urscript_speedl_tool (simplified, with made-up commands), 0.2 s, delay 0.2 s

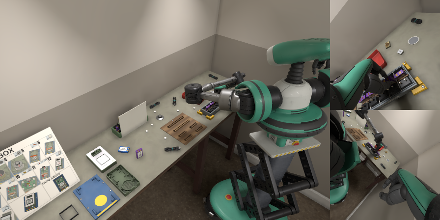R 864 642 1149, 0 100 1, -87 0 49, 3, tips 15 34 124, 16 60 125, 6 43 74, -10 40 66, -22 39 60. L 365 892 1274, -3 100 0, 71 2 -70, 0, tips 16 -36 125, 17 -57 126, 6 -45 63, -10 -43 56, -22 -42 51. Base. Camera 964, 0 62 78, 100 0 0

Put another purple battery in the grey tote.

right: speedl(in_tool([0.000, 0.000, 0.000, 0.00, 0.00, 0.00]), a=5)
right: rq_move(247)
right: set_thumb([0.000, 0.000, 0.000])
right: set_index([0.000, 0.000, 0.000])
right: set_middle([0.000, 0.000, 0.000])
right: set_ring([0.000, 0.000, 0.000])
right: set_little([0.000, 0.000, 0.000])
left: speedl(in_tool([0.000, 0.000, 0.027, 0.00, 0.00, 0.00]), a=5)
left: rq_move(254)
left: set_thumb([0.000, 0.000, 0.000])
left: set_index([0.000, 0.000, 0.000])
left: set_middle([0.000, 0.000, 0.000])
left: set_ring([0.000, 0.000, 0.000])
left: set_little([0.000, 0.000, 0.000])
set_base([0.000, 0.000, 0.00])
